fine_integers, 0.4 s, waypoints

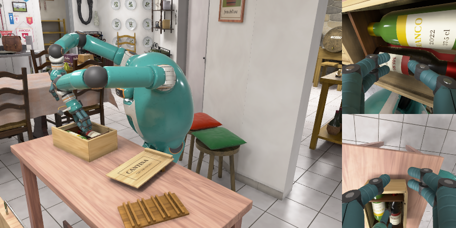R 459 -123 1038, -1 -1 -100, -86 -51 1, 28, tips 0 -23 146, 12 22 146, -12 22 147. L 385 112 935, -34 34 -87, 25 -86 -44, 29, tips 0 23 146, 12 -22 147, -12 -23 146. Base. Camera 576 1387 1441, -43 -84 -33, -90 44 3
45918,-12279,103780,27119,-15541,-31,2828,0,-2332,14572,1152,2216,14608,-1151,2197,14680,38540,11185,93525,-26614,-4494,4031,2876,0,2320,14607,1152,-2239,14675,-1151,-2293,14646,0,0,0

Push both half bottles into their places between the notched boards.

45887,-12308,103830,27125,-15547,-28,2853,0,-2327,14578,1151,2244,14613,-1152,2163,14711,38351,11236,94154,-26621,-4499,4031,3758,0,3098,14672,1152,-2272,14684,-1151,-2253,14635,-13,-11,1
